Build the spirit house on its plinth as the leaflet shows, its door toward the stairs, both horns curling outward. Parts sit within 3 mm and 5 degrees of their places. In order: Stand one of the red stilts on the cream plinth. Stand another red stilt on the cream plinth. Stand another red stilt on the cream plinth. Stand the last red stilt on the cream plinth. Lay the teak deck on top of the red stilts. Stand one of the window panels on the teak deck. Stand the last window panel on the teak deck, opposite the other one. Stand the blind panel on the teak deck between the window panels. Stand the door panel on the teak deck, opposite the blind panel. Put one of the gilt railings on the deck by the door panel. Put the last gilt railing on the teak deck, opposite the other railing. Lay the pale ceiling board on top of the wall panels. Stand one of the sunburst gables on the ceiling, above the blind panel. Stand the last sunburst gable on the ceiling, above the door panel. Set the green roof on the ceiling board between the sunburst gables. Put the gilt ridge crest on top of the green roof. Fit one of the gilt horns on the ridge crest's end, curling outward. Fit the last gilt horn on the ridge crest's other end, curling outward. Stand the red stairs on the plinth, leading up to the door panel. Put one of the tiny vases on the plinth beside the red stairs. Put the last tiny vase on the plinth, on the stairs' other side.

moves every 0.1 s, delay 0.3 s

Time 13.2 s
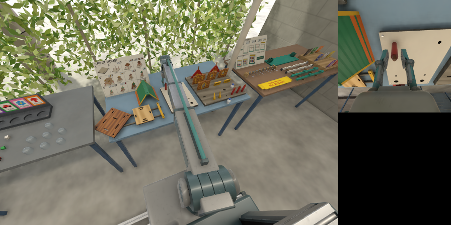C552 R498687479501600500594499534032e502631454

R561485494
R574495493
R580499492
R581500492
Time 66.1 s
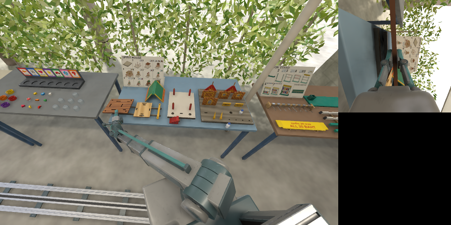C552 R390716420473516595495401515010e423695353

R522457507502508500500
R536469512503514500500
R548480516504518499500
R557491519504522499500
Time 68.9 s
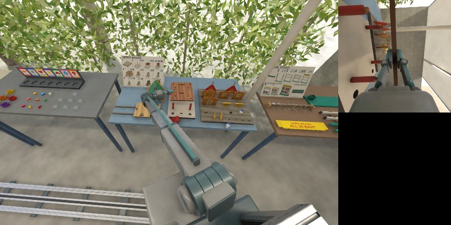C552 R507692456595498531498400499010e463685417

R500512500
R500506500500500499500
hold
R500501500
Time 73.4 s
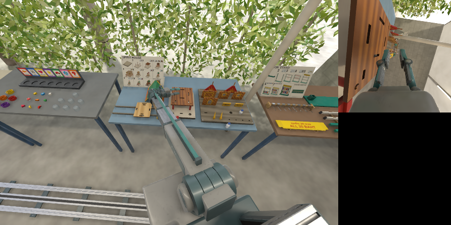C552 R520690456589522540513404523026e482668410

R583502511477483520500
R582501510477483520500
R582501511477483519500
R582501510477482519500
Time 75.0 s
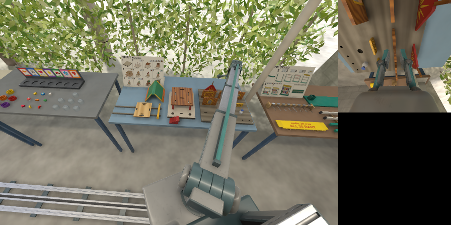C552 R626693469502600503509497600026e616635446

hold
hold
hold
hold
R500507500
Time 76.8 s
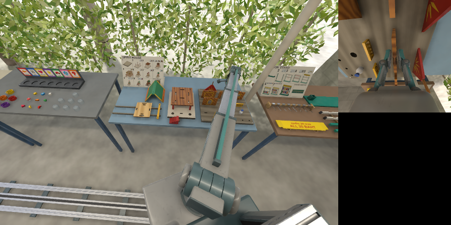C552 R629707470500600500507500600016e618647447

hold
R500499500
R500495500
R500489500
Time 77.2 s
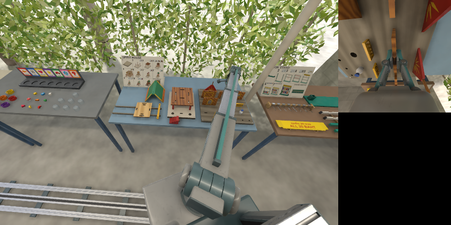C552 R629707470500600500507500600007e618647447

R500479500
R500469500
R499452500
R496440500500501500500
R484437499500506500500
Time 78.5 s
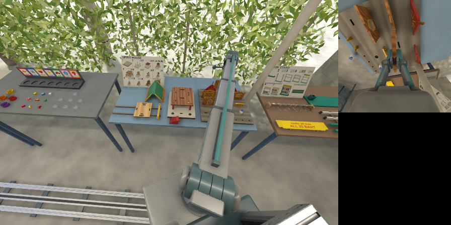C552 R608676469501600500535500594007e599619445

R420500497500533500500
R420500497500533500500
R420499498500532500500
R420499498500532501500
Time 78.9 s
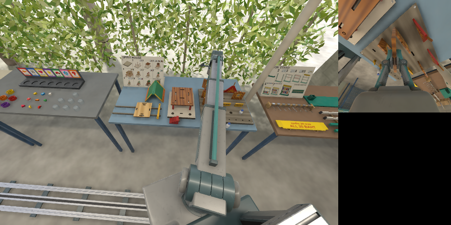C552 R584675468500600500563500578007e575619444

R421499497500532501500
R421500497500532501500
R422500497500532501500
R429500498500529500500
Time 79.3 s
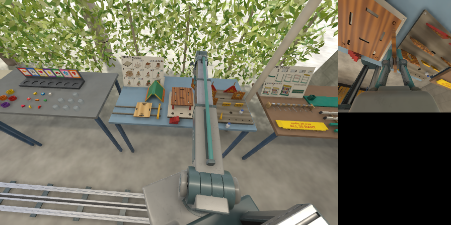C552 R554675467501600500589499545007e551619442

R440502498500525500500
R459509498500517500500
R476517499500510501500
R489520500
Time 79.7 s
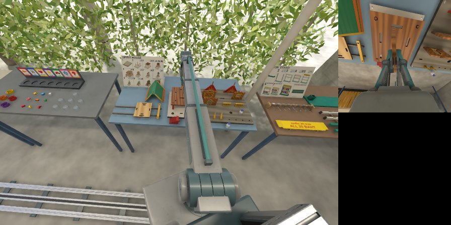C552 R528675466501600500600499510007e528619441

R497518500500502501500
R499511500
hold
R500501500
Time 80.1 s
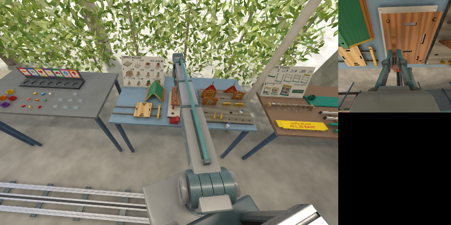C552 R517680466500600500600500494007e519623441

hold
hold
hold
hold
R500501500
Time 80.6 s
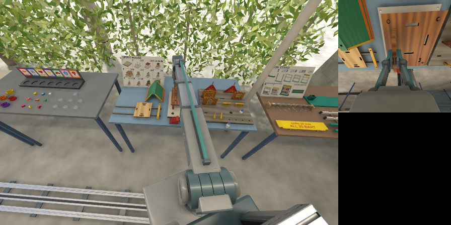C552 R516682466500600500600500493007e518625441

R501503500
R501505500
R501506500
R500506500
R500506500
R500506500
R500506500
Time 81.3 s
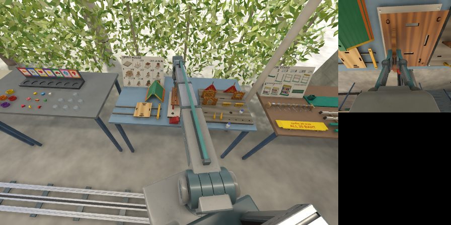C552 R517684466500600500600500493007e519626441

R500505500
hold
hold
R500502500500500500515
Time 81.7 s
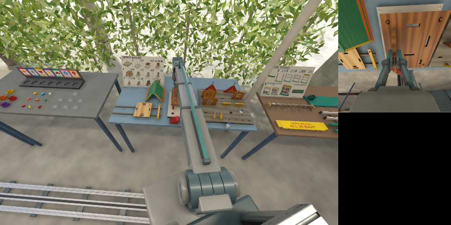C552 R517686466500600500600500493007e519628441

hold
hold
hold
hold
hold
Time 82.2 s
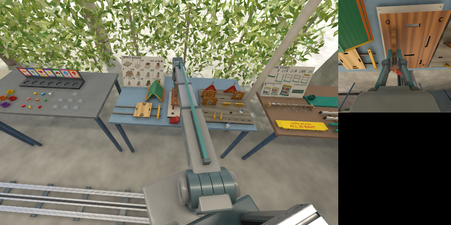C552 R517686466500600500600500493007e519628441

R500496500
R500488500
R501475500
R502462500
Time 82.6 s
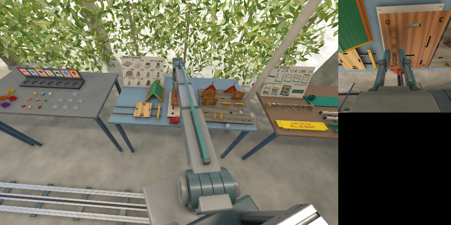C552 R517687466500600500600500493022e519629441

R512459500500503500504
R528466500500509500500
R548479500500515500500
R566490501500520500500
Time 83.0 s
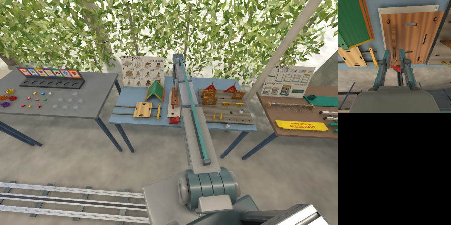C552 R517678466500600500600500493022e519623441

R577497501500524500500
R583499501500526500500
R584500501500526499500
R584500501500526499500
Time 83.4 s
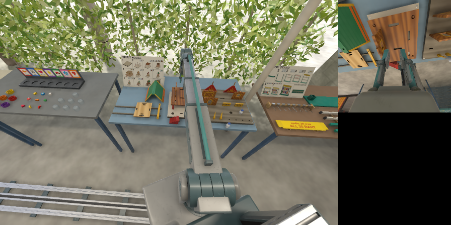C552 R530671466500600500598500479026e530615441

R584500501500526499500
R585500501500527500500
R585500501500527500500
R584500501500526500500
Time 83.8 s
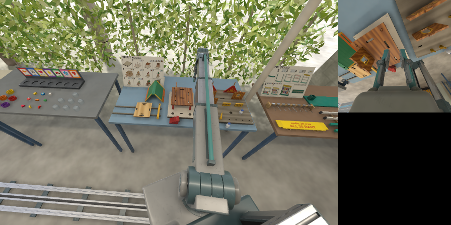C552 R558670466500600500587500451026e555615442

R584500501500526499500
R584499501500526499500
R584499501500526499500
R584500501500526500500
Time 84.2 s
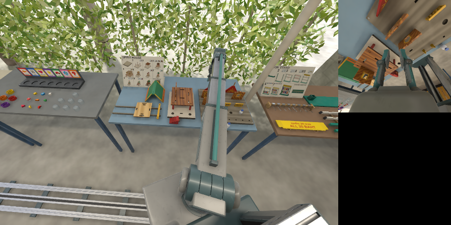C552 R590670467499600500565500424026e580615443

R584500501500526500500
R585500501500526499500
R584503501500526499500
R583509501500526499500
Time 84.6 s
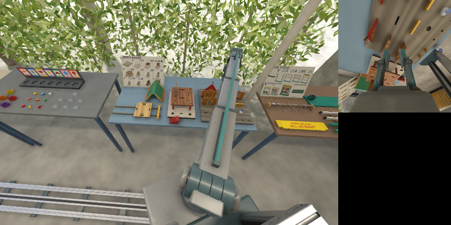C552 R619670467500600500539500408026e606614444

R574523501500524500500
R562542500500519500500
R543555500500513500500
R524558500500507499500
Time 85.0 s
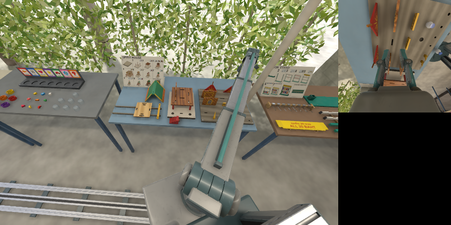C552 R647672467500600500509500400026e631615446

R510549500
R502535500
R500520500
R500510500
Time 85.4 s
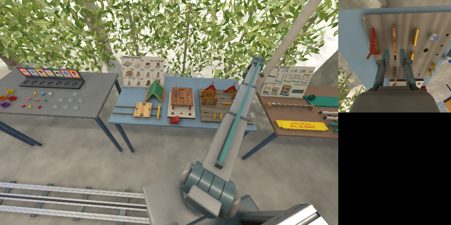C552 R661689467500600500494500400026e647629447

hold
hold
hold
hold
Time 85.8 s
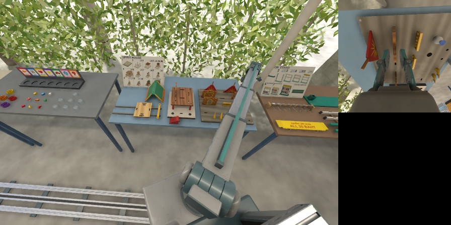C552 R661696467500600500494500400026e648638447

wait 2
R500507500
R500514500
R500521500
R500523500
R500520500
R500516500
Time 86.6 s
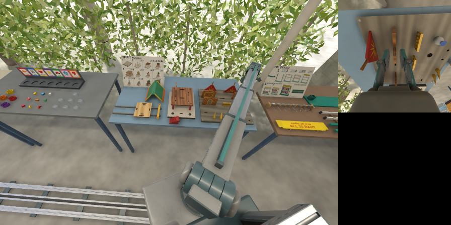C552 R661697467500600500494500400026e648639447

R500509500
R500505500500501500474
hold
hold
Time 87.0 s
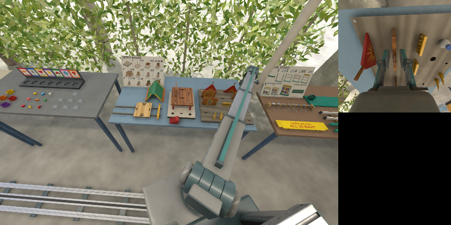C552 R661705467500600500494500400026e648646447

hold
hold
hold
hold
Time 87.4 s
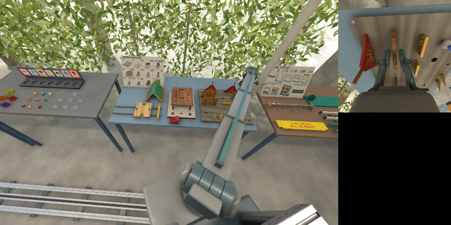C552 R661707467500600500493500400017e648647447

hold
R500499500
R500495500
R500489500
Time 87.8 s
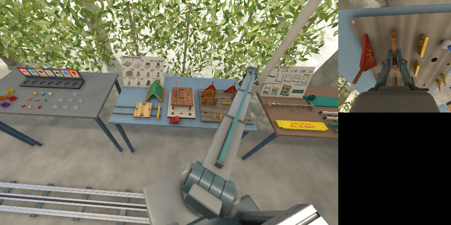C552 R661707467500600500493500400007e648647447

R500478500
R499468500
R497452500500499500500
R492442500500497500500
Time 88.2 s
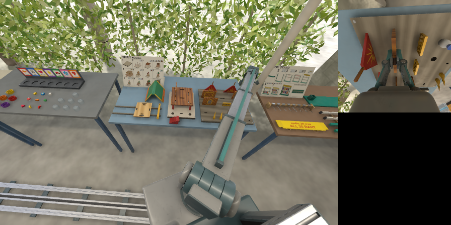C552 R661705467500600500493500400007e648646447

R478442499500491500500
R461454499500485500500
R442471498500478500500
R430485498500473500500
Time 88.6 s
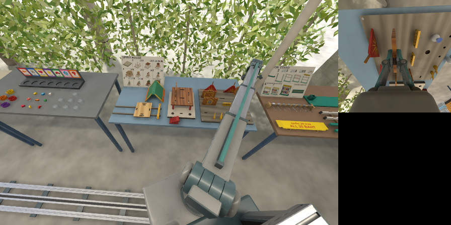C552 R658689470500600500495500400007e645633449

R423494497500470501500
R420497497500469501500
R420497498500468501500
R419497498500468500500
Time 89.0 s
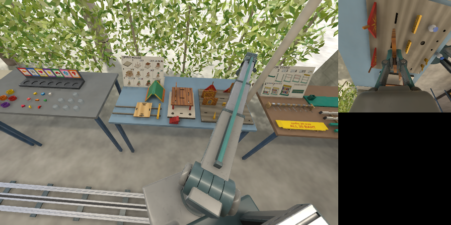C552 R641679467501600500520500402007e632622445

R420497498500469500500
R420497498500469500500
R420497498500469500500
R420497497500469500500
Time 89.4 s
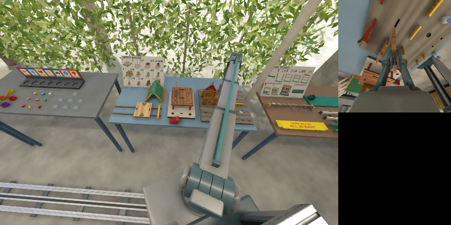C552 R614678466500600500555500416007e607621443

R420497497500469501500
R420497497499469501500
R420497498499469501500
R421497498500469500500
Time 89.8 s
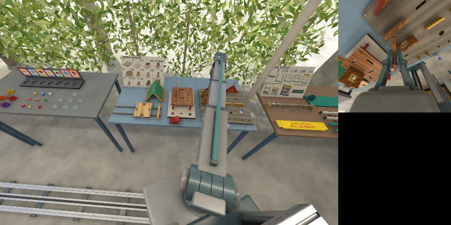C552 R587677465501600500581500441007e583620441

R428497498500472500500
R439499497500476500500
R458508498500484501500
R475517499500491501500
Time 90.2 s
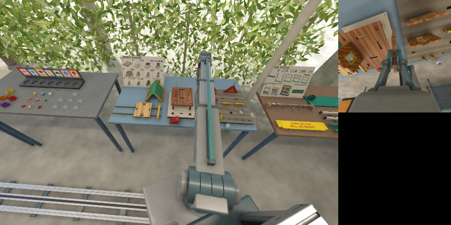C552 R560676465501600500597499474007e559619440

R490520500500496501500
R496517500
R499511500
hold
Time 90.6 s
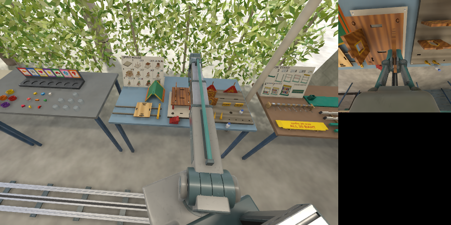C552 R546678464500600500600500492007e545621439

hold
hold
hold
hold
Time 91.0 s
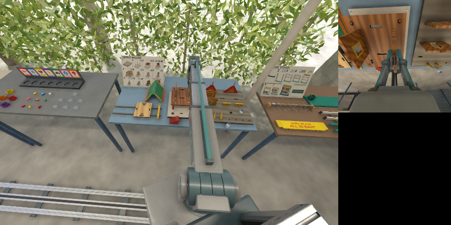C552 R545682464500600500600500493007e544625439

hold
R500501500
R500503500
R501505500501500499500
R501506500
R500506499
R500506500
R500506500
R500506500
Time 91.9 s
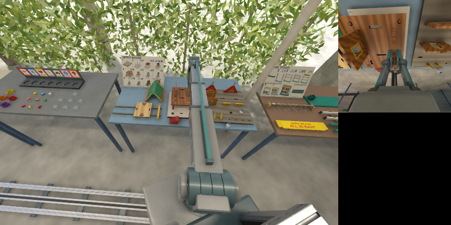C552 R545684464500600501600500493007e544626439

R500505500
hold
hold
R500502500500500500515
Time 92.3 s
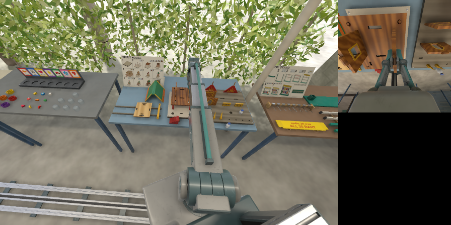C552 R545686464501600501600499493007e544628439

hold
hold
hold
hold
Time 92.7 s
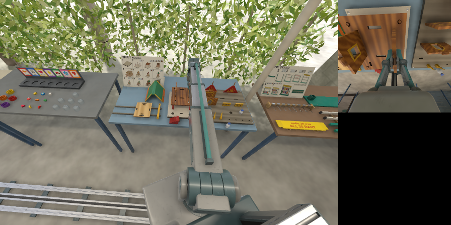C552 R545686464501600500600499493008e544628439

hold
R500496500
R500487500
R501475500
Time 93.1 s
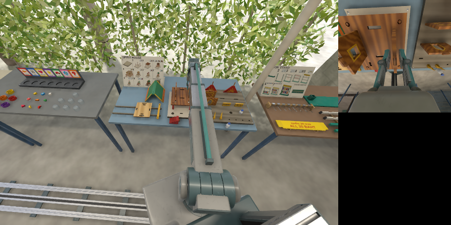C552 R545687464501600501600499493022e544629439

R501461500500499500500
R506459501500494500504
R514466502500487500500
R526480504500477500500
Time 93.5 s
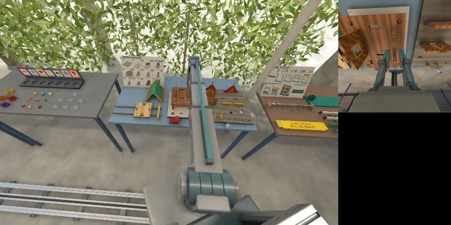C552 R545682464501600501600499493022e544626439

R536491506499467500500
R543497508499461500500
R546499508500457500500
R547500508500456500500
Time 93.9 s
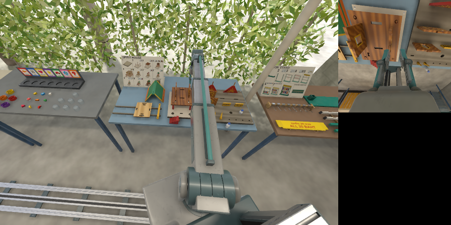C552 R551671465501600501599499511026e547615439

R547500508500456500500
R547500508500456500500
R547500508500456500500
R547503507500456499500
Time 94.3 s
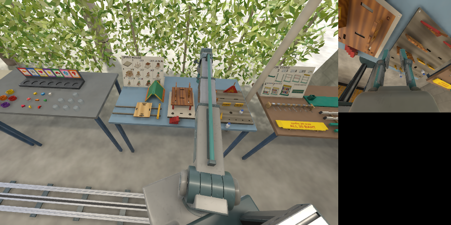C552 R566671467500600500583500556026e560615442

R546508507500457499500
R541522507500461499500
R534541506500467500500
R524555504500477500500
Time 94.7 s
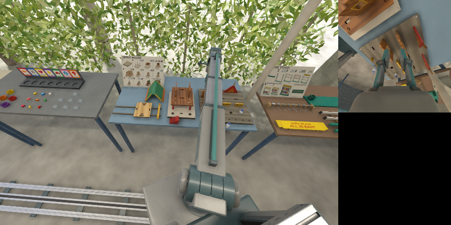C552 R582671470500600500544500590026e575615445

R514558502500487500500
R506550501
R502536500
R500521500
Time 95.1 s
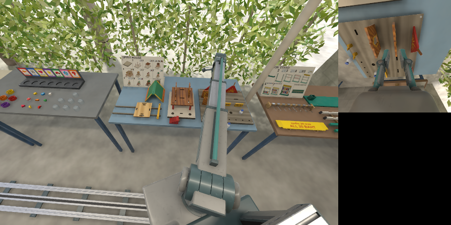C552 R593684472500600500510500600026e586624448

R500510500
hold
hold
R500500500
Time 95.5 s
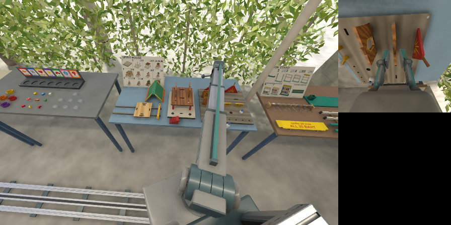C552 R594696472500600500507500600026e587637448

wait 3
R500507500
R500514500
R500521500
R500523500500499500500
R500521500
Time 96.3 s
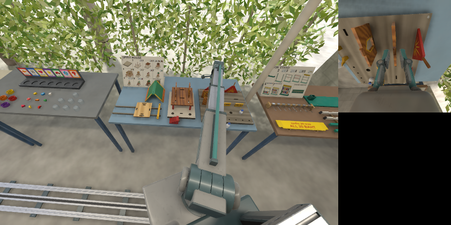C552 R594698472500600500507500600026e587638448

R500516500
R500509500
R500505500500500500474
hold
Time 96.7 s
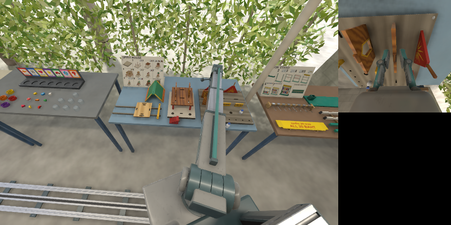C552 R594705472500600500507500600026e587644448

hold
hold
hold
hold
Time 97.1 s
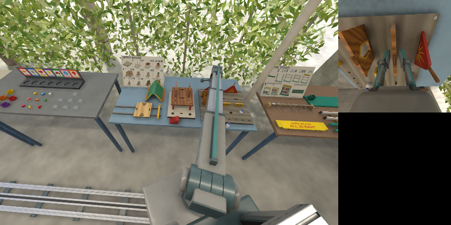C552 R594707472500600500506500600018e587647448

hold
hold
R500499500
R500495500
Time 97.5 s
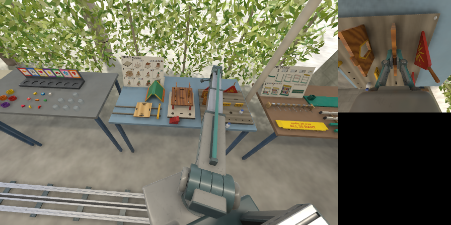C552 R594707472500600500506500600007e587647448

R500488500
R500478500
R500467500
R500450500
R500435500
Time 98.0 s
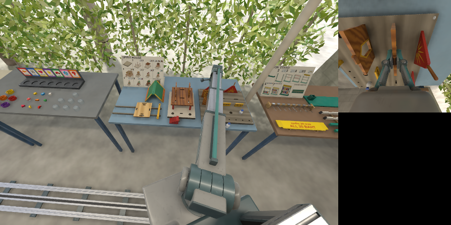C552 R592705474500600500506500600007e585646450

R498425500
R495421500
R482425502
R467433504
